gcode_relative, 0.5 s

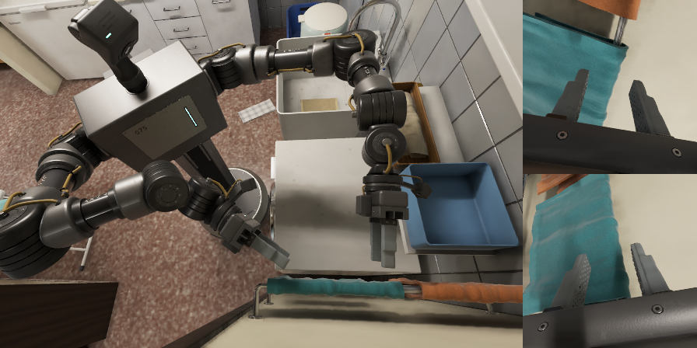R 645 76 544, 92 37 -15, 22 -14 97, 46. L 747 232 543, 75 -61 -26, 22 -14 97, 46. Base. Camera 687 73 1042, -39 12 -91, 54 83 -12

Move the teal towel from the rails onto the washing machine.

T1 G91 G1 X4.4 Y-3.0 Z-1.0
T2 G91 G1 X4.2 Y-3.5 Z-0.7
